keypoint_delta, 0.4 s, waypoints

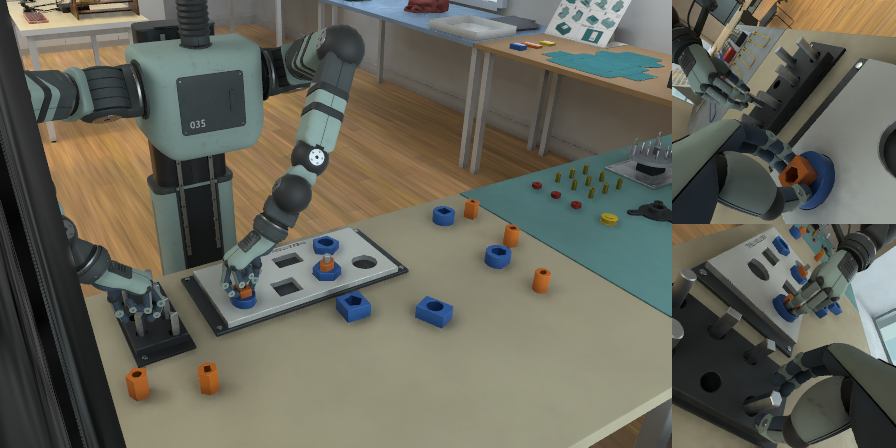R -329 637 824, 0 100 0, 96 0 28, 28, tips 12 19 104, 20 59 105, 5 59 105, -9 34 55. L -165 650 925, -1 100 -1, 86 2 51, 18, tips 13 -24 104, 20 -55 105, 5 -55 105, -8 -36 47. Base. Camera 698, 1 49 87, 100 -1 0

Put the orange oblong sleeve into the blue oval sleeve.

R500500500516500505484500495t501508500i500491500m500492500r500500499 L500500500504501503496501498t500501500i500499500m500499500r500501501 B500499500
